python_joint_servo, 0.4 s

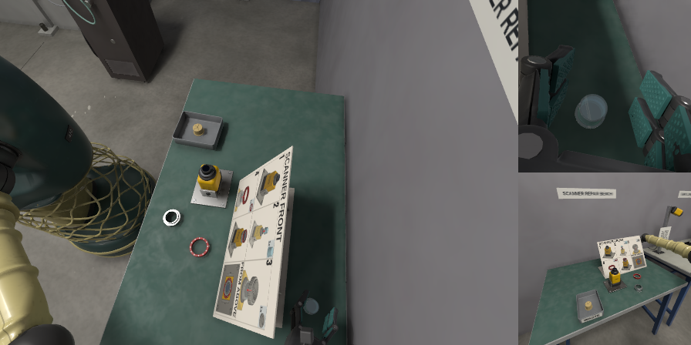R joints 98 59 81 47 146 69 -74, 944 -646 88, 51 64 -57, 79 -62 0, 66. Torso joints 430. Camera 792 -606 813, 7 44 -89, 99 -12 2
arm.servo_j([1.706, 1.036, 1.420, 0.828, 2.544, 1.210, -1.286])
arm.gripper.move(0.066)
torso.move(0.430)

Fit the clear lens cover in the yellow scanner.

arm.servo_j([1.664, 1.025, 1.428, 0.809, 2.566, 1.197, -1.318])
